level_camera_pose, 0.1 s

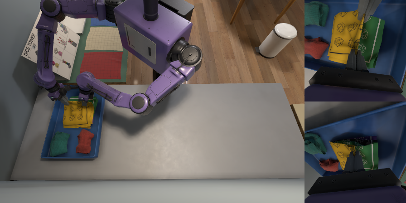R -534 891 406, 14 96 -25, 5 25 97, 5. L -423 894 401, -35 91 -23, 1 25 97, 7. Base. Camera 1757, -1 91 42, 100 1 0
R367723351514596475505525597005 L394723350465591477501525597007 B500500500

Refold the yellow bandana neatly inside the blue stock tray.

R367725355514595474505526597000 L394726354465591477501525597006
